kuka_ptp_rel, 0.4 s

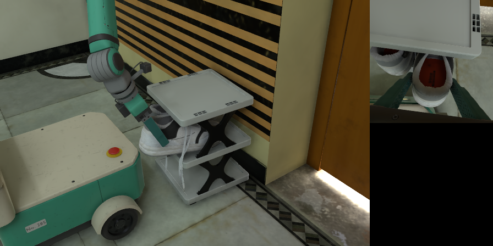R joints 141 -22 -18 63 19 -56 50, 183 -153 266, 42 -4 -91, -10 -100 0, 86. Camera -215 -977 885, 43 72 -54, 84 -54 -5

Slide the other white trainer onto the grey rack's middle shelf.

PTP_REL {A1 -0.02, A2 0.74, A3 -1.13, A4 -2.44, A5 2.28, A6 1.20, A7 -0.87}
GRIP(76.1)
